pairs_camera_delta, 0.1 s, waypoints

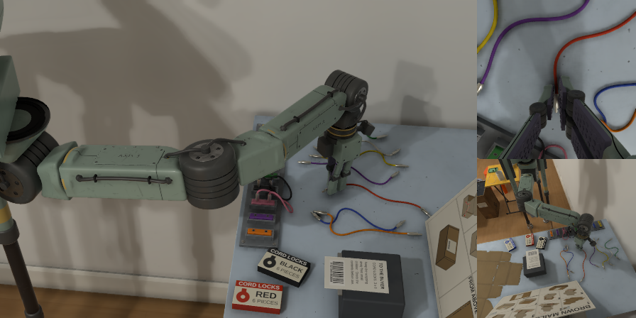R 214 53 1482, 0 77 64, 49 56 -67, 7. Base. Camera 1015, 0 -77 -64

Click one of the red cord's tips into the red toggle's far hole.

position x=-10 y=-48 z=-40 rotation rx=-0.1 ry=+13.6 rz=-8.7 grip=-7 | base forward=+0 left=-1 turn_left=+0.0
